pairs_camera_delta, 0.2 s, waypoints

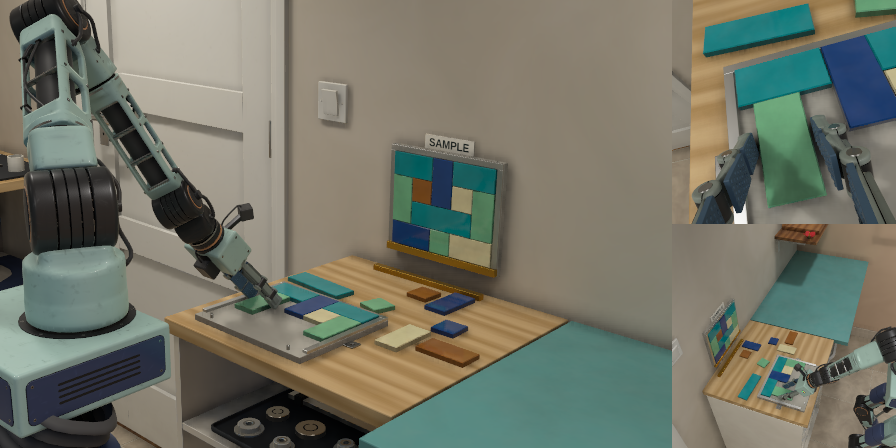R -144 132 1701, 44 59 68, 74 20 -64, 54. Base. Camera 640, 2 -96 -28

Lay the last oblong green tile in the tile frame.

position x=+0 y=-1 z=+0 rotation rx=+0.9 ry=-0.2 rz=+0.7 grip=+9 | base forward=+0 left=+0 turn_left=+0.0
